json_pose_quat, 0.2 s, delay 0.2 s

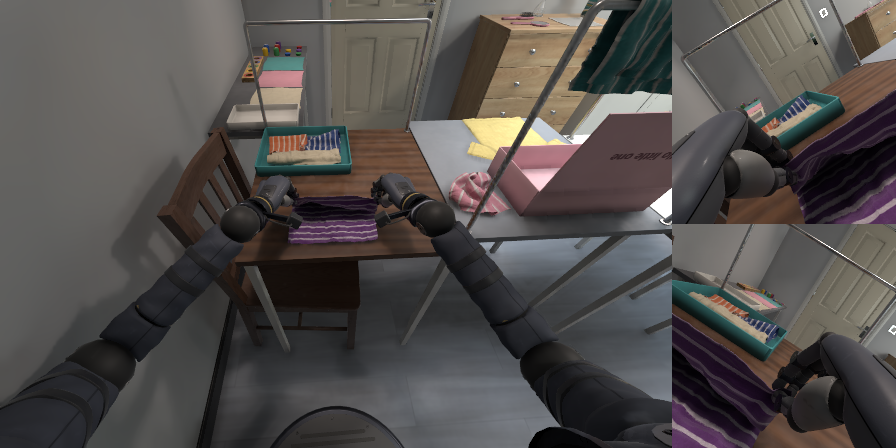R 648 -153 866, 51 24 -83, 83 12 54, 0, tips 16 44 122, 20 57 124, 4 54 124, -12 53 122, -27 55 110. L 658 71 865, 49 -27 -83, -82 17 -54, 0, tips 14 -42 126, 21 -51 126, 4 -49 126, -13 -47 121, -27 -49 110. Base. Head -4 48. Camera 129 -6 1347, 67 -5 -74, -7 -100 0
{"right": {"position": [0.648, -0.153, 0.866], "rotation": [0.125, 0.609, 0.738, 0.264], "gripper": 0.000, "thumb": [0.016, 0.044, 0.122], "index": [0.020, 0.057, 0.124], "middle": [0.004, 0.054, 0.124], "ring": [-0.012, 0.053, 0.122], "little": [-0.027, 0.055, 0.110]}, "left": {"position": [0.658, 0.071, 0.865], "rotation": [0.116, -0.585, 0.756, -0.268], "gripper": 0.000, "thumb": [0.014, -0.042, 0.126], "index": [0.021, -0.051, 0.126], "middle": [0.004, -0.049, 0.126], "ring": [-0.013, -0.047, 0.121], "little": [-0.027, -0.049, 0.110]}, "base": [0.000, 0.000, 0.000], "head": [-0.071, 0.838]}

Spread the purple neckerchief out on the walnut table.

{"right": {"position": [0.614, -0.149, 0.845], "rotation": [0.138, 0.606, 0.731, 0.281], "thumb": [0.017, 0.049, 0.120], "index": [0.020, 0.052, 0.123], "middle": [0.004, 0.054, 0.123]}, "left": {"position": [0.626, 0.074, 0.845], "rotation": [0.129, -0.582, 0.749, -0.288], "thumb": [0.017, -0.061, 0.119], "index": [0.020, -0.039, 0.121], "middle": [0.005, -0.043, 0.123], "ring": [-0.013, -0.048, 0.121], "little": [-0.027, -0.048, 0.110]}}
